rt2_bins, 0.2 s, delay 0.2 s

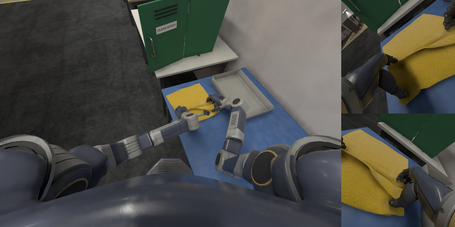R 529 -284 23, 8 12 -99, 94 32 11, 65, tips 16 5 124, 21 83 125, 4 86 125, -12 84 122, -28 85 110. L 440 -91 19, 6 -7 -100, -94 -34 -3, 96, tips 16 9 123, 21 -104 125, 4 -106 125, -13 -107 121, -28 -104 102. Base. Head 0 62. Camera 96 0 715, 47 0 -88, 0 -100 0

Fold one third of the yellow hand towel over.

0 126 128 128 128 130 128 62 128 126 128 128 130 128 128 129 128 128 130 128 128 129 127 128 128 128 128 128 128 0 128 128 128 128 128 128 128 128 128 128 128 128 128 128 128 128 128 128 128 128
